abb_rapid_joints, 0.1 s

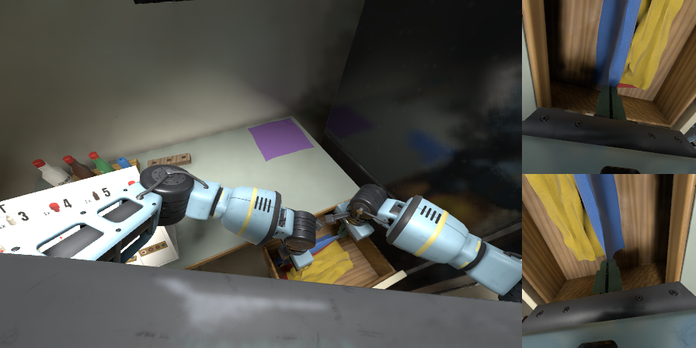R joints 55 44 -67 97 -126 81 111, 423 -252 766, 0 0 -100, 88 47 0, 2. L joints 81 -1 -109 87 66 -71 34, 325 -72 767, -1 -1 -100, -88 -48 1, 2. Torso joints 487. Base. Head 5 50. Camera 129 7 1406, 64 6 -77, 9 -100 0
T_ROB_R: MoveAbsJ [55.0,43.6,-66.5,97.1,-125.7,81.2,110.7], vmax, fine, tool0;
T_ROB_R: g_MoveTo 2.1;
T_ROB_L: MoveAbsJ [80.6,-1.0,-109.4,86.6,66.0,-71.0,34.2], vmax, fine, tool0;
T_ROB_L: g_MoveTo 2.0;
Set_torso [487.5];
Set_base [0.0,0.0,0.0];
Set_head [5.1,50.0];

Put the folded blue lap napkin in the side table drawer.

T_ROB_R: MoveAbsJ [54.1,44.5,-66.6,98.0,-126.1,80.5,111.0], vmax, fine, tool0;
T_ROB_R: g_MoveTo 3.0;
T_ROB_L: MoveAbsJ [80.5,-2.0,-110.4,86.3,66.0,-70.4,35.2], vmax, fine, tool0;
T_ROB_L: g_MoveTo 3.1;
